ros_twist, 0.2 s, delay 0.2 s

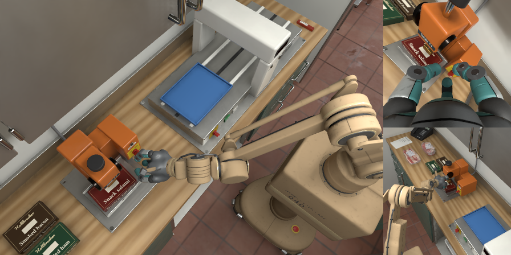R 500 -560 223, 35 -79 -50, -90 -43 5, 25, tips 0 -24 120, 20 11 119, -20 11 119. Camera 653 -258 1125, -36 -26 -89, -64 77 3

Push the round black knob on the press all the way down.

twist: {linear: {x: 0.087, y: -0.064, z: 0.157}, angular: {x: 0.09, y: 0.53, z: 0.42}}
gripper: {position: 0.026}
thumb: {thumb_x: 0.000, thumb_y: 0.000, thumb_z: 0.000}
index: {index_x: 0.000, index_y: 0.000, index_z: 0.000}
middle: {middle_x: 0.000, middle_y: 0.000, middle_z: 0.000}
